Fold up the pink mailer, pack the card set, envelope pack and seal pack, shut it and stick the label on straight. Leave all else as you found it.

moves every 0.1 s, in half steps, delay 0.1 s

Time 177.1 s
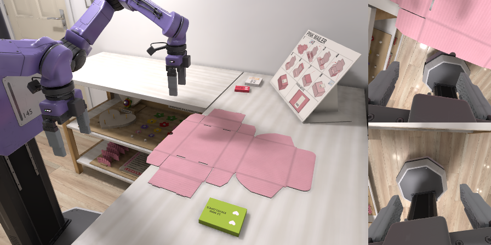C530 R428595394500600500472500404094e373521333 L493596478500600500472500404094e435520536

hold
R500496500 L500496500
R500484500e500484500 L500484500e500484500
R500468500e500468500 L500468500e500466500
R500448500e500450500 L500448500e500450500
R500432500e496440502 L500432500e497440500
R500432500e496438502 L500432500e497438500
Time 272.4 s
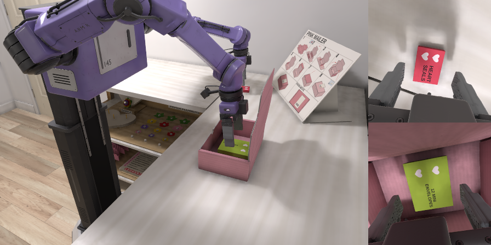C530 R538615430513599494458500409094e473511402 L570623559513599496473500404078e487552594

hold
R498494499500500500500
hold
hold
hold
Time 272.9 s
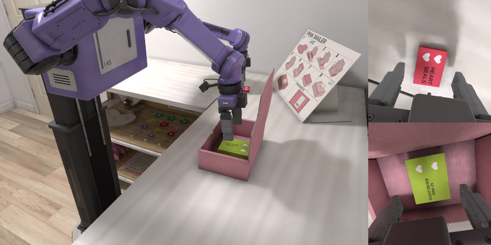C530 R537612430513599494458500409094e471507401 L570625559513599496474500404078e487553594

hold
L497498500
L496498502
hold
R500500500
hold
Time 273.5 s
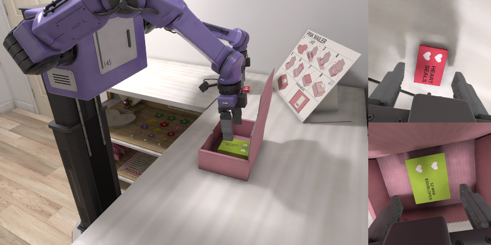C530 R537612430513599494458500409094e471507401 L569625559513599496474500404078e486553594

hold
L505520496
L509538494
L509544494
L507538498
L503524500
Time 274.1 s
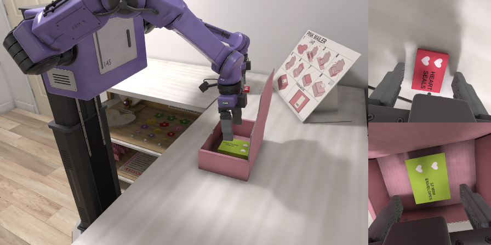C530 R537612430513599494458500409094e471507401 L570630559513599496474500404078e489551594

hold
hold
L500502500500500500497
hold
L500500500500500500497
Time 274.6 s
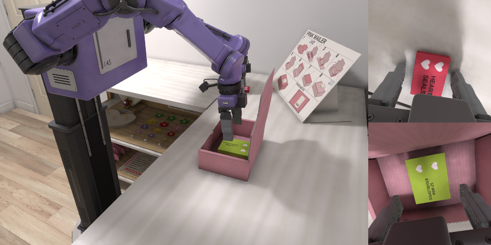C530 R537612430513599494458500409094e471507401 L570632559513599496474500404075e491550593

hold
L498498499500500500497
hold
L500500500500500500497
L500500500
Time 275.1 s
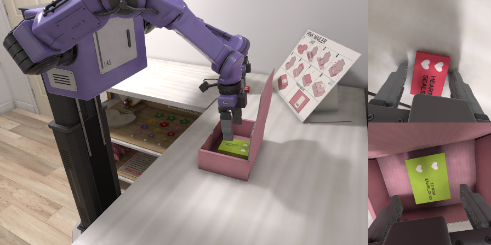C530 R537612430513599494458500409094e471507401 L570632559513599496474500404066e491550593

L500500500500500500497
hold
L500500500500500500497
hold
L500500500500500500497
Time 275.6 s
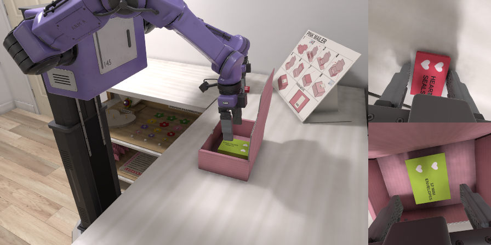C530 R537612430513599494458500409094e471507401 L570632559513599496474500404060e491550593

hold
L500498500500500500497
hold
L498498499500500500497
hold
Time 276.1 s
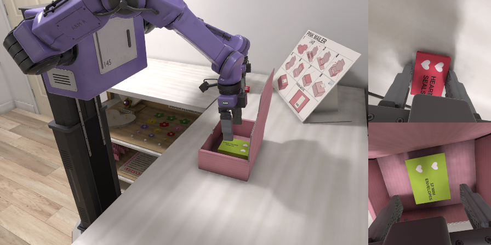C530 R537612430513599494458500409094e471507401 L571632559513599496473500404051e491550593

L498500499500500500497
hold
L500500500500500500497
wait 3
R485488487499478494497 L500484500
R468476472500456490500 L500466500
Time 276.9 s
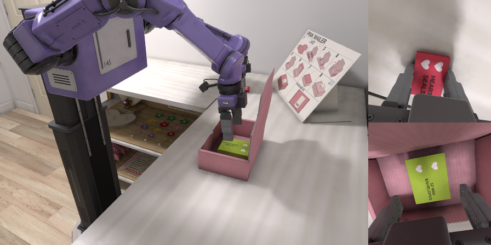C530 R537612430513599494458500409094e471507401 L570632559513599496473500404049e491550593

R442464447502440484497e437448414 L500450500
R419458428504434481500e411444388 L496442492
R403458416505438479497e391450371 L484440461503504500500
R396460412508442479500e373464362 L471440424504506501500
R396462409512446477497 L459448390
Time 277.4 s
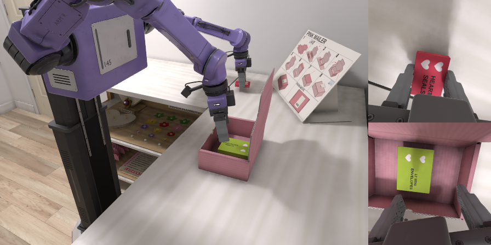C530 R527606420523597501490503401085e459499387 L570624558513599496473500404049e488552594

R397462407514448473500 L453456371503506500500
R399460404517450470497 L448464361
R402460404518450466500 L448470358501504498500
R410460407520452463497 L450474362498504499500
R419460411521454458500 L454476367498504499500
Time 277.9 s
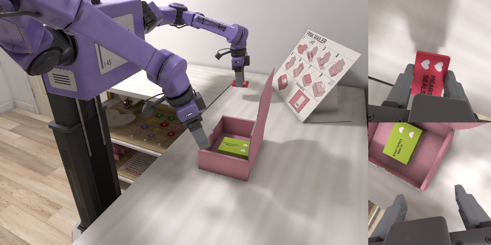C530 R508598402537591519526510404079e427501358 L562616535514599498470502405049e494546592

R433462416521454454497 L455478368498504499500
R446462418522452449500 L453478364500502497500
R474464424521450448497 L454478360498502496500
R509464427519448447500 L456478357498502496500
R555468439510452455497e547450490 L459478353498504496500
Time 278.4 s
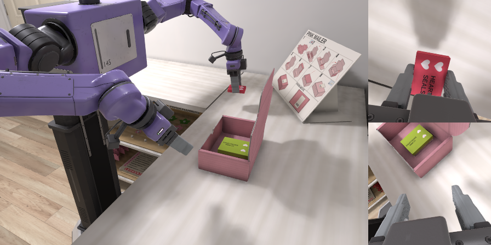C530 R495590386552573544557509418070e385539347 L553611509515599498468503405049e508532582

R600472454502458467500e626384480 L463480351498504496500
R633480481493464480497 L463482351497504498500
R651488504489466492500 L464484350495504496500e555452364
R653496518484468501497 L464486350e546462360
R649502523480468510500 L462486348497506498500e537472358
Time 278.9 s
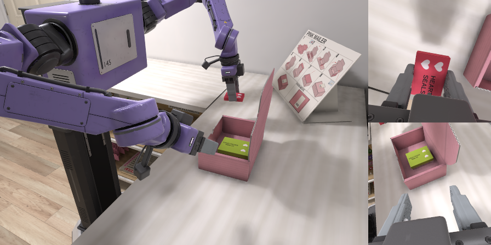C530 R511585377550562560578498438064e404525345 L546607482518598497467503406049e522517558

R626508520477468518497 L463488347e528480357
R598514512475470521500 L463490347497506500500e518490357
R561514505479476519497 L466494346498506503500e511500359
R532510501 L466496346496508505500e503510364
R513504499494494505497 L472500358497510508500e499522376
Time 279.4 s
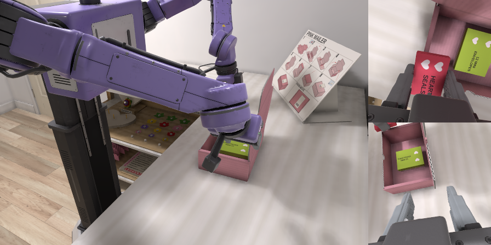C530 R534587380531574560589499455055e438519354 L539606453518598496464503407049e528514530

L479506376499512509500e498532397
R500498497500500500497 L491506411499510509500
R500498500 L498506449
R499500502500500500497
R500500503
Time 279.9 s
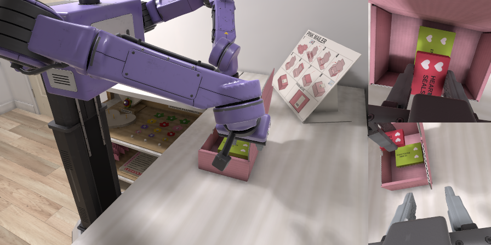C530 R536588380527576559591500458049e441519355 L535607432513599495458501409049e527518511

R499500502500500500497
L501498498
R500500500500500500497
hold
R500498500499500502497
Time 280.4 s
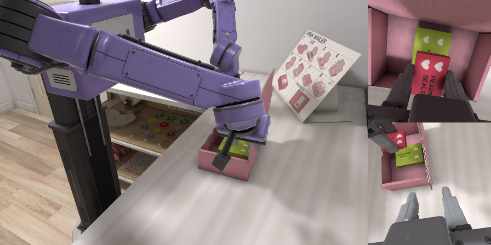C530 R535588380527576559591500458040e441519355 L535607431512599494458500409049e528519511

L507520498
L516548492
R500500500 L525576486
L529588484e507562470
L526578484
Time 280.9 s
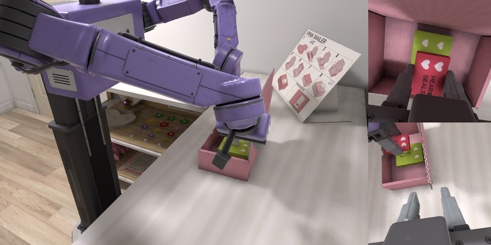C530 R535587380527577558591500458037e442519356 L537612430512599494458500409049e528522509

L518558489
L510534493
L505518496500502500521
hold
hold
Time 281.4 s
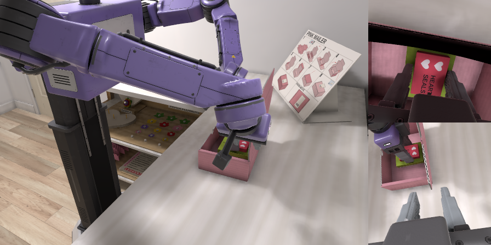C530 R536588380527577558591500458037e442519356 L541623428512599494458500409069e528529505

hold
hold
L492476504
L487452508
L483432510e498454523
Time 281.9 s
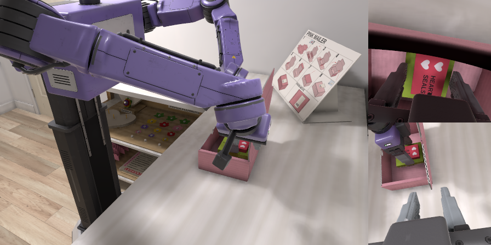C530 R536588380527577558591500458037e442519356 L541623428512599494457500410070e528530505

L482426514498502499466e499454532
L491434536493522492500e506460566
L506444564485544487500e513470611
L522452598481560481500e513480658
L537454622479566482500e504496694
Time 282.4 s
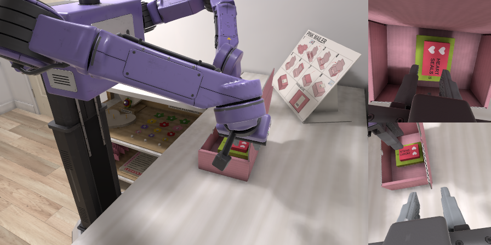C530 R535588380527576559591500458037e442519356 L539610434515598488446498416036e529521514

L551454634479570482500e489518712
L562452635479572482500e470536711
L573450623480576483500e454548695
L584448609479578485500e448552660
L589450585477580488500e455550613
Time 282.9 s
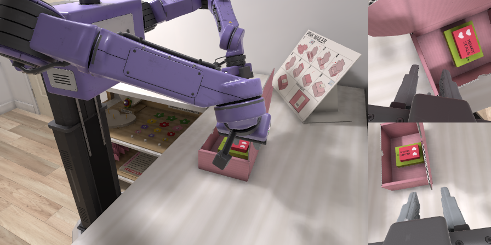C530 R536587380527577558591500458037e442519356 L550601458516593467414497450036e527524552

L592450560477580491500e470542568
L594450531475582494500e492536524
L588450508474582496500
L581456487471582499500
L567464477471582499500
